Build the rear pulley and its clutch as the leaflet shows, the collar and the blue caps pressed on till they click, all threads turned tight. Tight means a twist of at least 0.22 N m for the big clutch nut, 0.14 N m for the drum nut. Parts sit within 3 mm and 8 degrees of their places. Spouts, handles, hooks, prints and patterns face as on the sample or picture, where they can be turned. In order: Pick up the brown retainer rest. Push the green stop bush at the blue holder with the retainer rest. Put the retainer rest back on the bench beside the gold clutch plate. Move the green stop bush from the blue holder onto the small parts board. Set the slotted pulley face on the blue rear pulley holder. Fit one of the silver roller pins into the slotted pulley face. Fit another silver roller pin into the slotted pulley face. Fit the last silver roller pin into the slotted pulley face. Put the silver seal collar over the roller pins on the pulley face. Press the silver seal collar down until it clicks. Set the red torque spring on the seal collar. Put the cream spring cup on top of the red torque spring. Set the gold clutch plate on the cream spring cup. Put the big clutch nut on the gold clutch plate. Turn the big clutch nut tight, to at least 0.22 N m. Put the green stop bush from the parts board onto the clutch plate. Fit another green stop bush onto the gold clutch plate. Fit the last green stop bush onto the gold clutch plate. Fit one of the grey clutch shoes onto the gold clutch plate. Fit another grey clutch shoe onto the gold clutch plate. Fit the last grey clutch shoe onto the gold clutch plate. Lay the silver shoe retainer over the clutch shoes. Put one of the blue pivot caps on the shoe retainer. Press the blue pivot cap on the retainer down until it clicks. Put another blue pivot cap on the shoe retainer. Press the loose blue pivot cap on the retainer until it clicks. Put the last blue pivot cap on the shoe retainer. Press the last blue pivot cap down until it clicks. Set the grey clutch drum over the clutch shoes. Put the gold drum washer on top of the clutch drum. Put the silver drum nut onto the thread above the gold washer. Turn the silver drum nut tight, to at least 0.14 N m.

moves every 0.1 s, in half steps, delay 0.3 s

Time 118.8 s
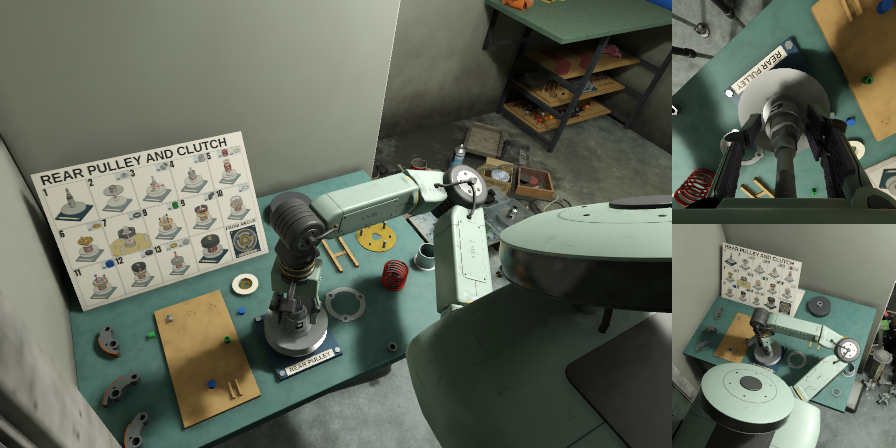C546 R494692376500600499401500515058e572647420

R500500500500500500481
hold
hold
hold
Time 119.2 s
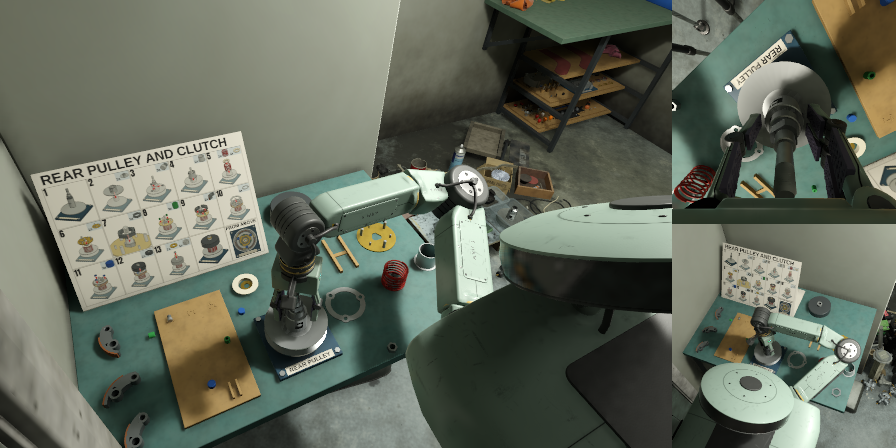C546 R494692377500600500401500515056e572647420

hold
hold
R500500500500500500493
R500500500500494500504
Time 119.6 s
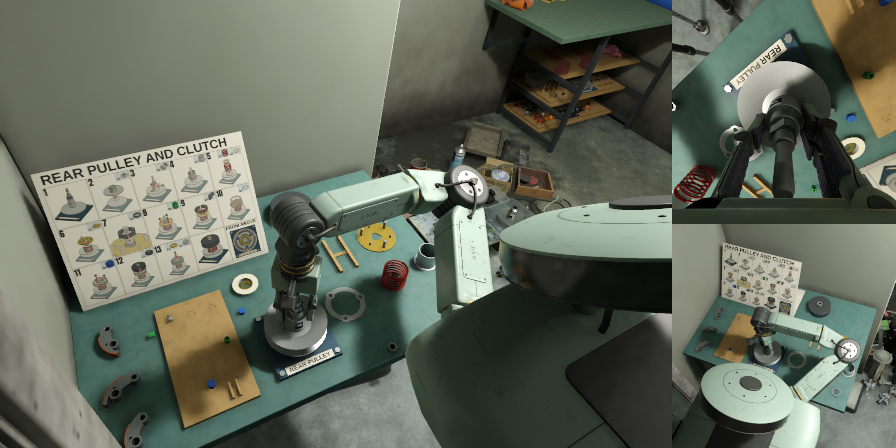C546 R494692377500600500401500515043e572647420

R502500501500488500500
R502500501500486500500
R502500499500488500500
hold
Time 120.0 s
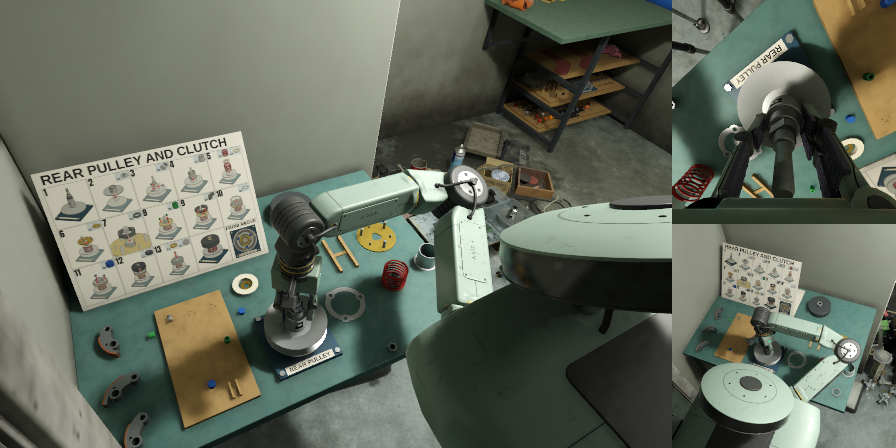C546 R494692377500600500401500511043e572648420

R502500499500496500515
hold
R500500500
hold
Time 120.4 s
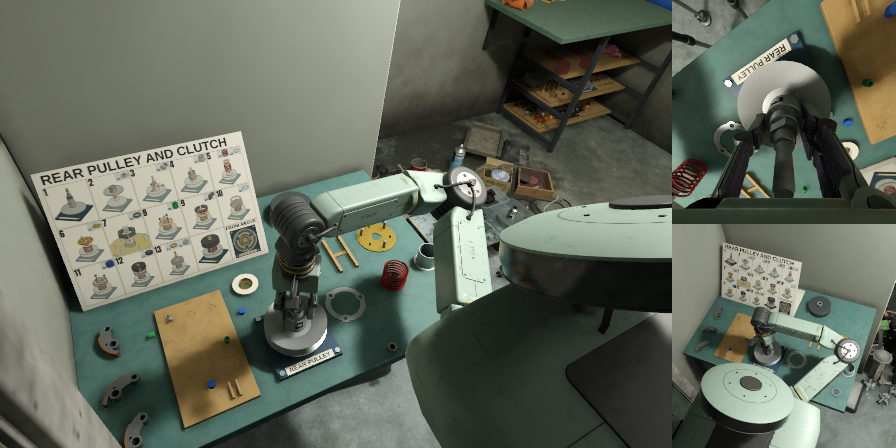C546 R494692377500600501400500505047e572648420

hold
hold
R500488500
R500472500
R500448500
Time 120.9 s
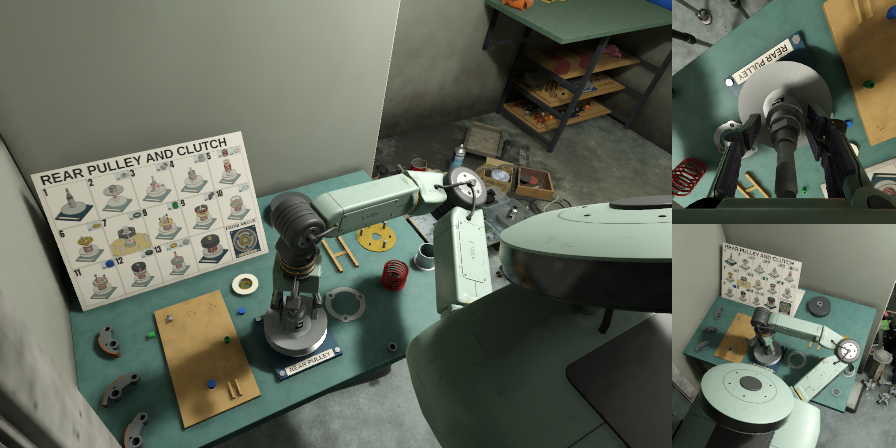C546 R494692377500600501400500505059e572648420

R500430500
R500418500
R496418499
R484428499500494500500
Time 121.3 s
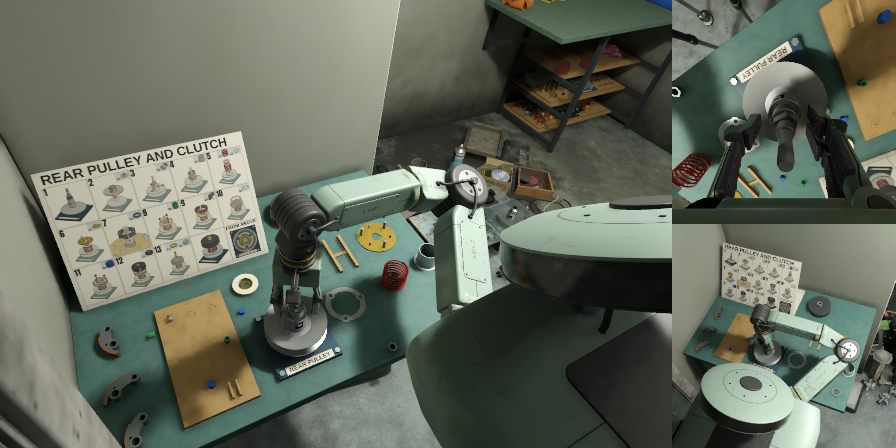C546 R494684377500600501400500505059e571643419

R466446500500486500465
R441474503501474498500
R420504503501466498500
R410530502500462500500e425502494
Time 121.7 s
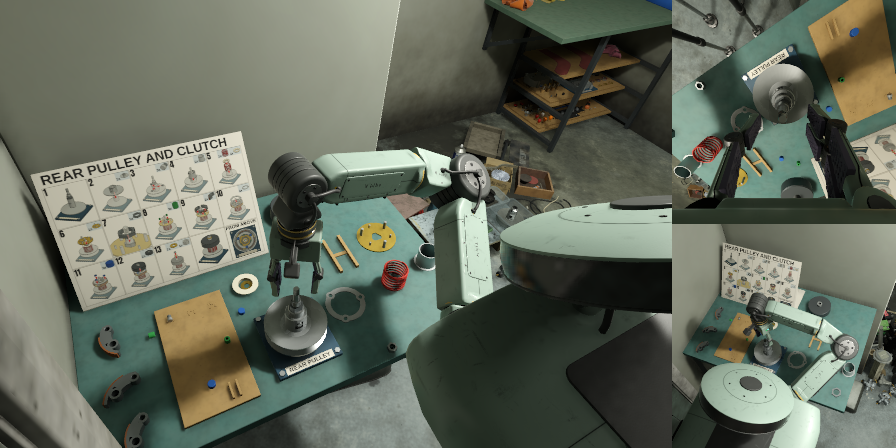C546 R492667377500600500400500501058e566636416

R411546502499460502500e438500491
R411556502499460502500e433514494
R411562502499462502500
R411564502501462502500
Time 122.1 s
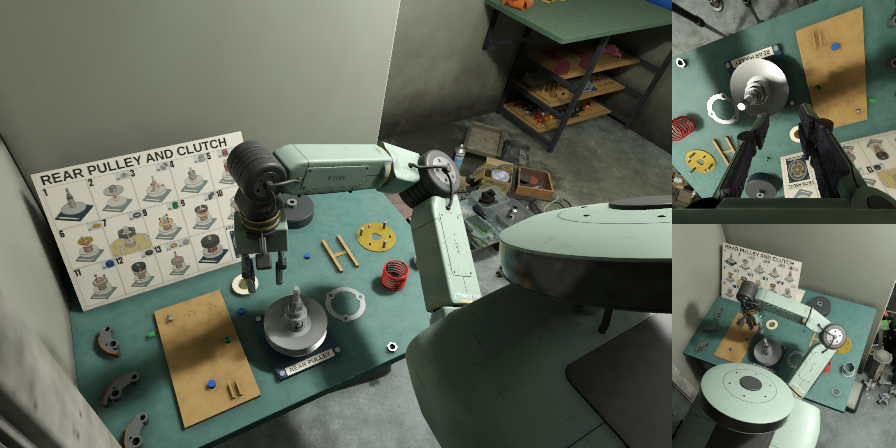C546 R475669377501600500403501476030e549636415

R411564502501462502500
R413564503501462502500
R413564503501462502500
R416562501499462502500
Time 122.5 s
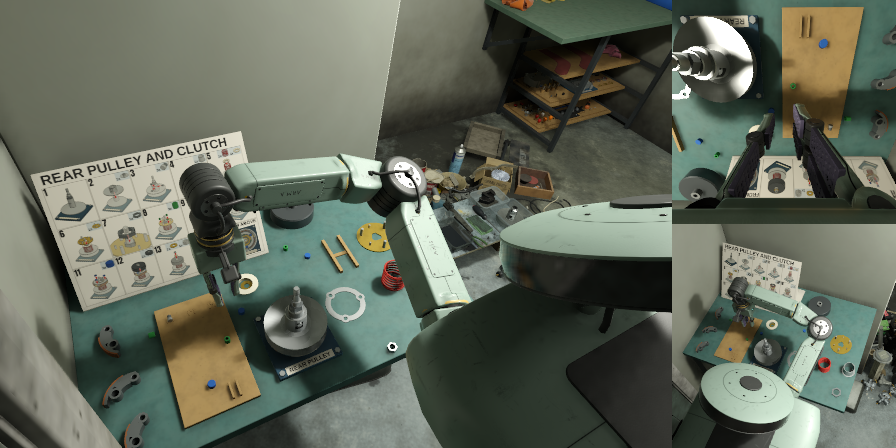C546 R455682378501600500414501449024e533643413

R422556501499466502500
R443544501501474502500
R464528502501484502500
R483514501
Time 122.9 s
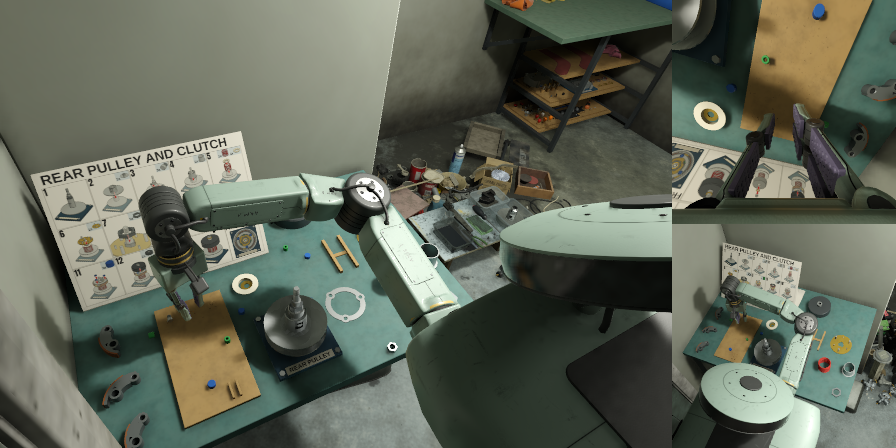C546 R435696378501600499434500425024e518651408

hold
hold
hold
hold
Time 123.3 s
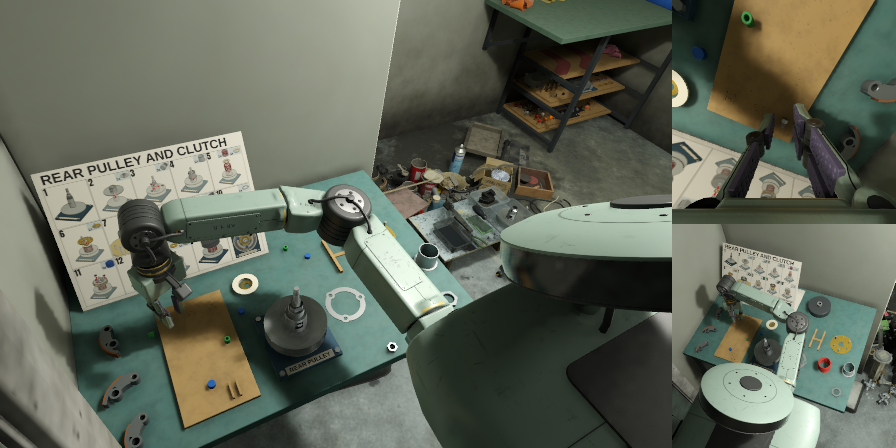C546 R430700378501600500440500420024e514653406

hold
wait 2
R500506500
R498514501500498500500
R498524501
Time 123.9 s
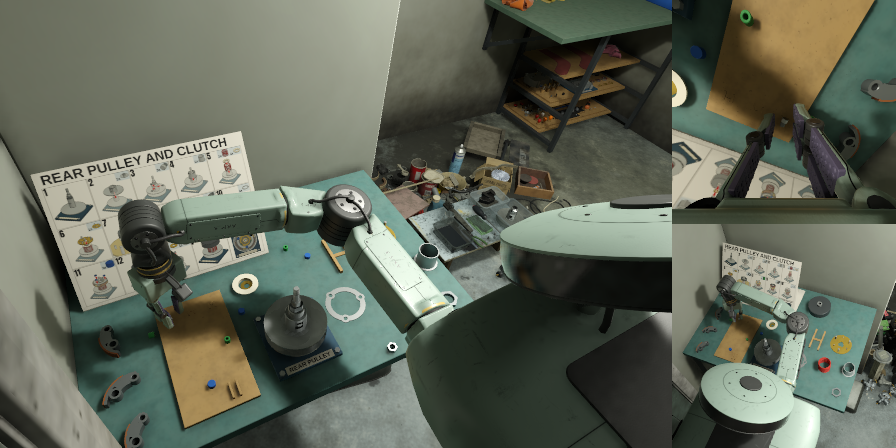C546 R430700378500600500440500420024e515653406

R498528499
R498524499
R498518501
hold
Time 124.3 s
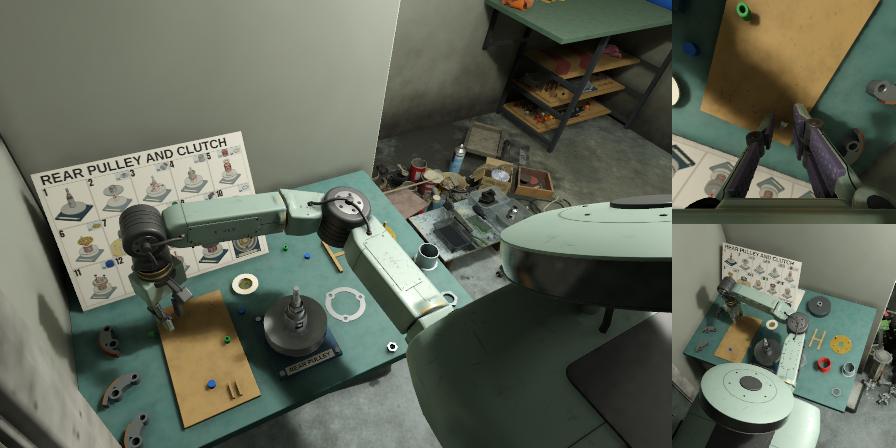C546 R430704378500600500440500420024e515655407

R500504500
hold
hold
hold
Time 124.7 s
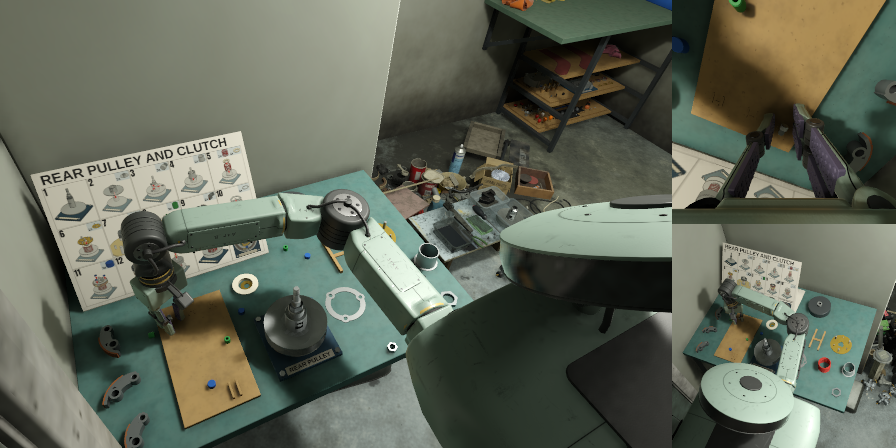C546 R429707378500600500440500420024e514657407

R500500500500500500488
hold
hold
hold
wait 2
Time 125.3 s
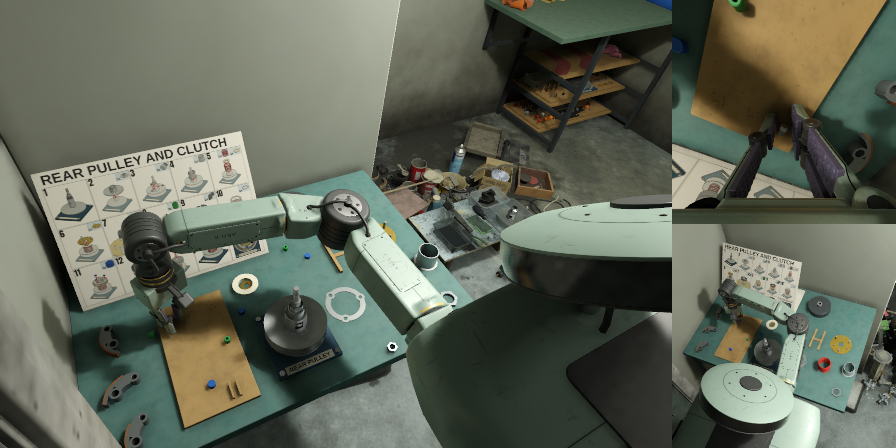C546 R429707378500600500440500420012e514657407

hold
hold
R500500500500500500503
hold
hold
R500500500500500500495
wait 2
